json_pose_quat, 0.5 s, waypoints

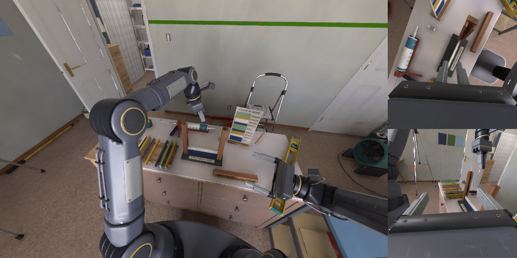R 338 -143 311, 29 95 -7, 94 -28 18, 110. L 573 80 332, 12 -31 -94, -94 -34 0, 19. Base. Camera 54 16 739, 72 15 -68, 20 -98 0
{"right": {"position": [0.338, -0.143, 0.311], "rotation": [0.354, -0.545, -0.487, -0.583], "gripper": 0.110}, "left": {"position": [0.573, 0.080, 0.332], "rotation": [0.095, 0.808, -0.565, 0.138], "gripper": 0.019}, "base": [0.000, 0.000, 0.000]}

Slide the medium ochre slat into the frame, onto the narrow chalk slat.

{"right": {"rotation": [0.353, -0.545, -0.488, -0.583]}, "left": {"position": [0.574, 0.206, 0.327], "rotation": [0.049, 0.941, -0.291, 0.166]}}
